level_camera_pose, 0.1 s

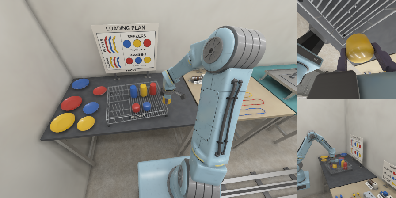R 115 545 482, 0 100 0, 24 0 97, 55. Base. Camera 679, 0 73 68, 100 0 0
R529636371500600500524500597055 B500500500

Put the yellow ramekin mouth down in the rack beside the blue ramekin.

R518637374500600500524500597045
